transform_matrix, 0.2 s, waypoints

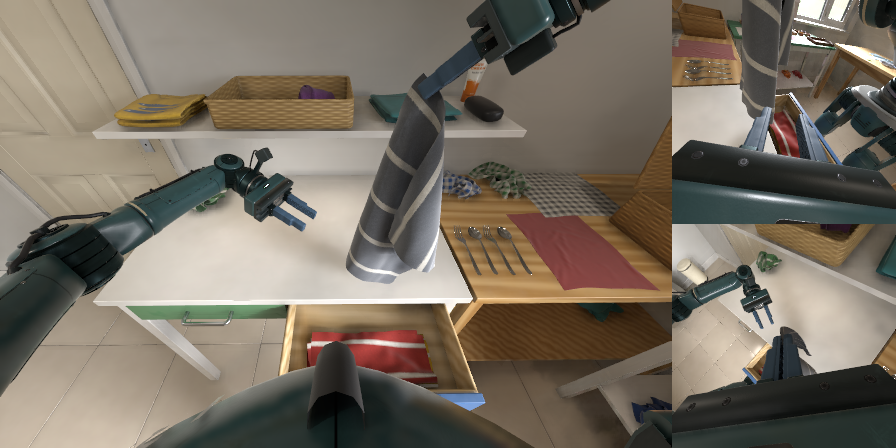R 465 -126 1323, 43 56 -71, 77 -63 -3, 2. L 500 66 1058, -44 -84 -31, -89 46 0, 34. Base. Head 0 43. Camera 112 0 1404, 73 0 -68, 0 -100 0
right matrix: 0.463 0.773 0.433 0.465 0.535 -0.634 0.558 -0.126 0.706 -0.027 -0.707 1.323; gripper: 0.002
left matrix: -0.139 -0.887 -0.440 0.500 -0.275 0.461 -0.844 0.066 0.951 0.004 -0.308 1.058; gripper: 0.034
base: 0.000 0.000 0.000
head: 0.000 0.750

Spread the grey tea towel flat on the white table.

right matrix: 0.463 0.773 0.433 0.464 0.535 -0.633 0.559 -0.125 0.706 -0.027 -0.707 1.323; gripper: 0.000
head: 0.002 0.748
